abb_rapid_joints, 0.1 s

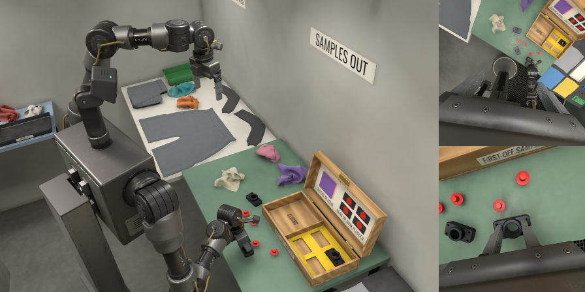R joints -6 12 -18 118 6 -97 34, 398 -243 67, 25 -8 -97, -32 -95 -1, 39. L joints 160 -14 -137 74 -26 81 -161, 456 -38 681, 0 0 -100, 0 -100 0, 110. Torso joints 926. Base. Camera -250 -1035 1376, 47 64 -61, 76 -64 -9
T_ROB_R: MoveAbsJ [-5.8,12.2,-17.9,118.2,5.9,-96.7,33.7], vmax, fine, tool0;
T_ROB_R: g_MoveTo 38.7;
T_ROB_L: MoveAbsJ [160.0,-13.6,-137.3,74.5,-26.1,80.9,-161.5], vmax, fine, tool0;
T_ROB_L: g_MoveTo 110.0;
Set_torso [925.7];
Set_base [0.0,0.0,0.0];

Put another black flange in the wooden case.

T_ROB_R: MoveAbsJ [-3.0,9.0,-9.9,116.9,7.0,-98.9,23.8], vmax, fine, tool0;
T_ROB_R: g_MoveTo 24.7;
